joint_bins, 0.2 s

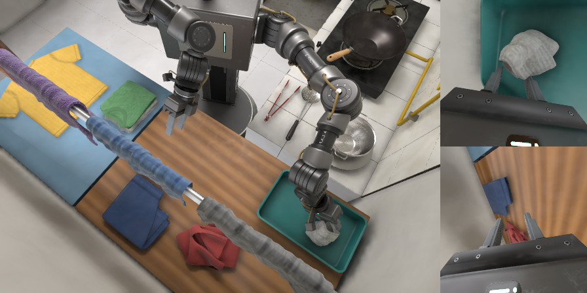R joints 145 -13 -116 99 -69 21 127, 515 -2 1006, 53 -23 -82, -75 32 -58, 45. L joints 108 37 -128 66 -73 -16 -86, 667 560 821, 27 58 -77, -32 -70 -64, 45. Torso joints 548. Base. Camera 841 224 1751, -37 -9 -93, -22 98 -1

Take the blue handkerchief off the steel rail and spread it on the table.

128 128 128 128 128 128 128 104 130 132 128 135 127 126 130 105 128 128 128 128
